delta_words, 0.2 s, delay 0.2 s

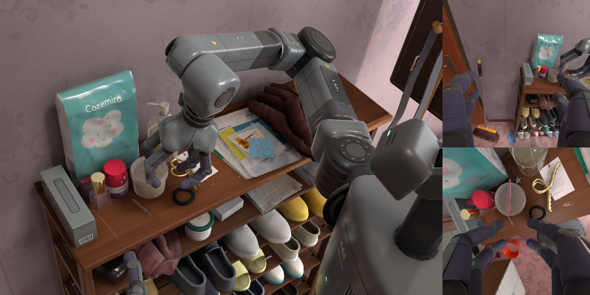R -35 851 755, -26 96 5, 94 25 23, 42, tips 22 -31 176, 22 30 176, -22 30 176, -22 -30 176. L -146 754 411, -50 30 81, 84 -5 54, 151, tips 22 88 176, 22 -88 176, -22 -88 176, -22 88 176. Camera 974, 6 71 70, 100 -9 0

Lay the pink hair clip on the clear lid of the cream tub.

R right 41 up 13 near 8 tipaway 1 tipleft 10 open 1t500500500i500500500m500500500r500500499 L right 0 tipaway 0
